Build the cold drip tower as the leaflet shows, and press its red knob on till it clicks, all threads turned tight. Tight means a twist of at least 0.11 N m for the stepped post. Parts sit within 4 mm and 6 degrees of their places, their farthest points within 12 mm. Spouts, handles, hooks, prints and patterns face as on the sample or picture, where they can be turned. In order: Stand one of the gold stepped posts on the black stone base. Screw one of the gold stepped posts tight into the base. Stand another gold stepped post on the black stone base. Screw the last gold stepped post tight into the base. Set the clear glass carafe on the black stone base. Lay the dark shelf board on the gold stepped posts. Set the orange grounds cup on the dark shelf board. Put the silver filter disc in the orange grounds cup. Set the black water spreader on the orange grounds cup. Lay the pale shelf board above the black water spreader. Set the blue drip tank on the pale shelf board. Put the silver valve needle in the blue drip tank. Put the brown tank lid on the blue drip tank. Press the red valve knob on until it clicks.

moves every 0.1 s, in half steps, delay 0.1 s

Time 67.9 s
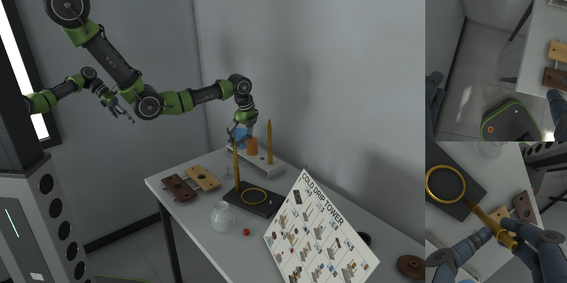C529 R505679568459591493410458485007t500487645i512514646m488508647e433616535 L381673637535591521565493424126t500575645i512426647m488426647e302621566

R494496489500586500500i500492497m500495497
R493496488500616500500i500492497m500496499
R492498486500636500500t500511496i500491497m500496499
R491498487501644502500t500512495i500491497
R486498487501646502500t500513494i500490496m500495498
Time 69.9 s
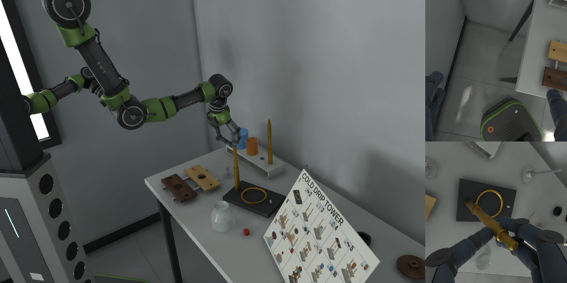C529 R502679567540590484584457467005t500488644i512513647m488506646e418621531 L380673637535591521565493424126t500575645i512426647m488426647e302621566

R508496510502648499500
R509496509502648499500
R512496505501646497500
R512496500502646499500
R512496498501646497500
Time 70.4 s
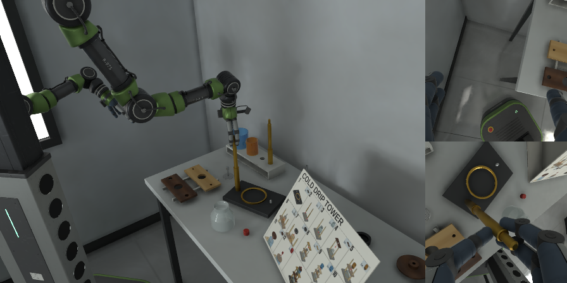C529 R503679569502590457505457410005t500488645i512513647m488506646e426618536 L381673637535591521565493424126t500575645i512426647m488426647e302621566

R511496494501644497500
R510496492501624497500
R506496494501598497500
R503496494501562497500
R502496495499532498500
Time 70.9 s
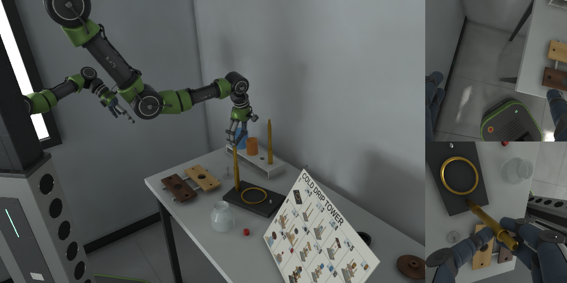C529 R505679569469591472433458439005t500488645i512513647m488506646e432616537 L381673637535591521565493424126t500575645i512426647m488426647e302621566

Ri500487495
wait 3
R498496496t500505498i500493497m500497499
Rt500499500i500499500m500499500
Rt500498500i500501500m500502500
Rt500497500i500503500m500503500
Rt500497500i500504500m500504500
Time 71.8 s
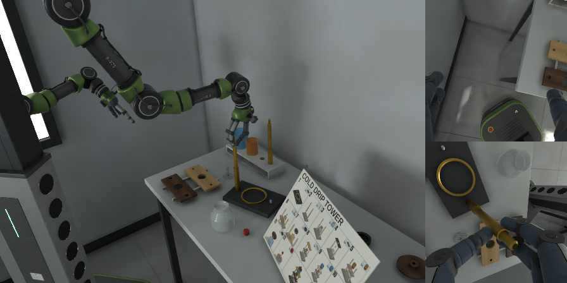C529 R505679569467591475427458445007t500487645i512515647m488507646e432616537 L381673637535591521565493424126t500575645i512426647m488426647e302621566

Rt500492500i500508499m500513500
Ri500508499m500516500
Ri500504499m500516500
Ri500501500m500508500
Rt500499501m500501501
